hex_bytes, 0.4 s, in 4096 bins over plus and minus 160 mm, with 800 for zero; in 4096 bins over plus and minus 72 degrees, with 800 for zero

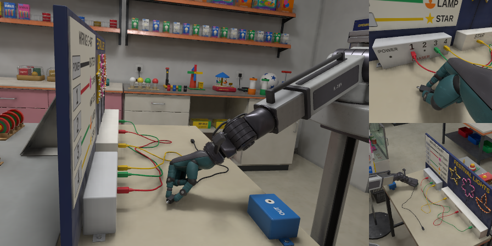R -4 337 640, -29 82 -50, -87 0 50, 0, tips 16 35 122, 16 58 122, 7 33 77, -8 29 70, -16 30 61. Base. Camera 363, 2 23 97, 100 -7 0

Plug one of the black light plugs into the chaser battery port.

8697FE736800800800FFF7FA7B78217F184D8267F67FA7E18027F87E68008117F9800800800
